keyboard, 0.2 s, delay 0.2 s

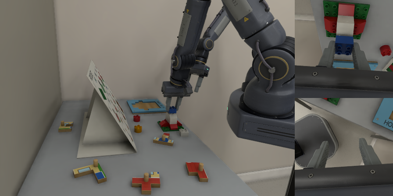R 224 223 972, -25 94 -23, -67 0 74, 56. L 118 276 823, -7 94 34, -98 0 -21, 31. Base. Camera 367, 1 28 96, 100 -4 0

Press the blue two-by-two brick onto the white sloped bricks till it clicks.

L> f4 x30
